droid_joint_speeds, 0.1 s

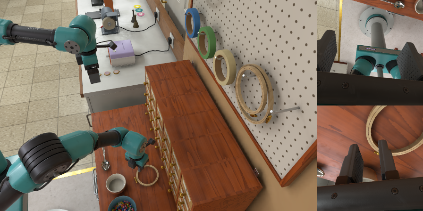R joints -20 54 91 -27 45 1, 675 -41 58, 0 0 -100, 64 -76 0, 27. L joints -21 20 82 -19 85 24, 581 209 453, 0 0 -100, 0 -100 0, 94. Camera 580 -591 1072, 23 64 -73, 94 -33 1

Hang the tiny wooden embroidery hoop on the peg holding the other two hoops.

[0.03, 0.08, -0.02, -0.04, -0.06, 0.02, 0.72, 0.00, 0.00, 0.00, 0.00, 0.00, 0.00, 0.00]
